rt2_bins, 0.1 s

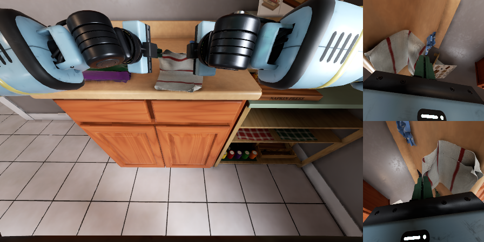R 656 -39 1006, 90 22 -38, -39 1 -92, 2. L 669 78 1005, 85 -36 -38, 38 -6 92, 2. Base. Head 0 49. Camera 236 0 1156, 66 0 -75, 0 -100 0

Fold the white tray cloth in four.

0 123 128 125 128 124 128 253 124 128 125 127 125 128 254 128 128 128 128 128
